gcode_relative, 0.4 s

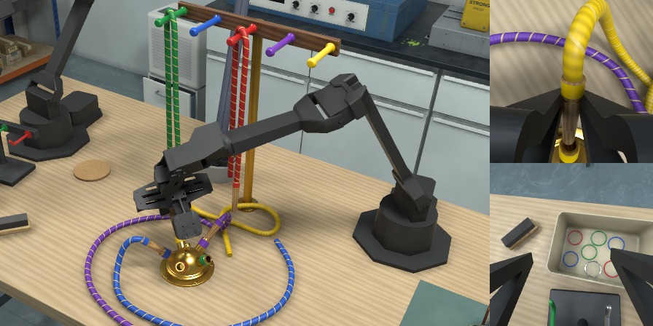R 323 -481 196, 52 16 -84, 11 -99 -11, 66. L 282 16 77, -37 -25 -90, -68 72 8, 11. Camera 1164 497 862, -78 -29 -55, -38 93 5

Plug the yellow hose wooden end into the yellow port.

T2 G91 G1 X-1.0 Y3.4 Z2.3 A0.6 B0.1 C-0.1 S5.8
